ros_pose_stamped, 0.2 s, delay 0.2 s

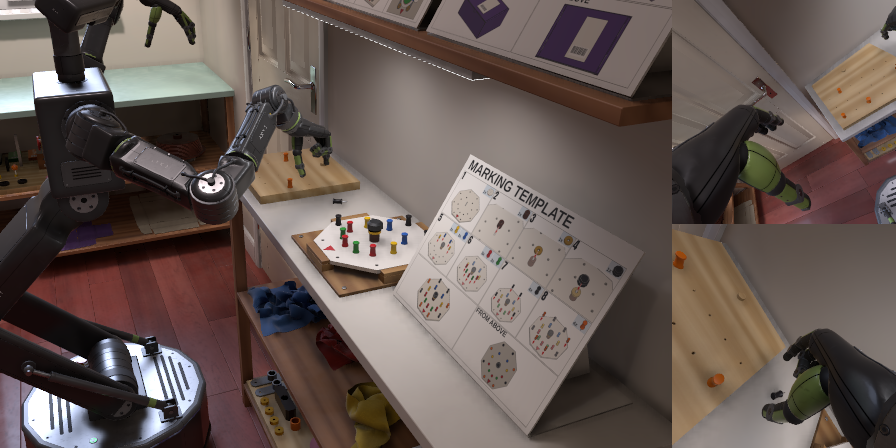R 546 -229 90, 16 -10 -98, 91 40 10, 46, tips 15 3 124, 15 86 125, 6 44 74, -10 41 66, -22 39 60. L 288 175 343, 0 0 -100, -100 0 0, 96, tips 15 12 123, 21 -106 124, 4 -106 125, -13 -107 122, -28 -104 102. Base. Camera -25 -1737 685, 35 84 -42, 92 -38 0
right_pose: {position: {x: 0.5458, y: -0.2290, z: 0.0896}, orientation: {x: 0.548, y: 0.832, z: 0.000, w: 0.094}}
right_gripper: {position: 0.0463}
right_thumb: {thumb_x: 0.0152, thumb_y: 0.0035, thumb_z: 0.1244}
right_index: {index_x: 0.0151, index_y: 0.0859, index_z: 0.1252}
right_middle: {middle_x: 0.0059, middle_y: 0.0437, middle_z: 0.0739}
right_ring: {ring_x: -0.0096, ring_y: 0.0406, ring_z: 0.0659}
right_little: {little_x: -0.0217, little_y: 0.0386, little_z: 0.0598}
left_pose: {position: {x: 0.2877, y: 0.1753, z: 0.3430}, orientation: {x: 0.707, y: -0.707, z: -0.001, w: 0.000}}
left_gripper: {position: 0.0960}
left_thumb: {thumb_x: 0.0150, thumb_y: 0.0120, thumb_z: 0.1231}
left_index: {index_x: 0.0211, index_y: -0.1056, index_z: 0.1242}
left_middle: {middle_x: 0.0040, middle_y: -0.1062, middle_z: 0.1253}
left_ring: {ring_x: -0.0126, ring_y: -0.1069, ring_z: 0.1215}
left_little: {little_x: -0.0281, little_y: -0.1044, little_z: 0.1022}
base: {forward: 0.0000, left: 0.0000, turn_left: 0.000}

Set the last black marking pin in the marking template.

right_pose: {position: {x: 0.5562, y: -0.2426, z: 0.0772}, orientation: {x: 0.442, y: 0.877, z: -0.037, w: 0.183}}
right_gripper: {position: 0.0201}
right_thumb: {thumb_x: 0.0152, thumb_y: 0.0213, thumb_z: 0.1245}
right_index: {index_x: 0.0152, index_y: 0.0648, index_z: 0.1252}
right_middle: {middle_x: 0.0058, middle_y: 0.0437, middle_z: 0.0739}
right_little: {little_x: -0.0216, little_y: 0.0386, little_z: 0.0599}
left_pose: {position: {x: 0.2878, y: 0.1755, z: 0.3429}, orientation: {x: 0.707, y: -0.707, z: 0.000, w: 0.001}}
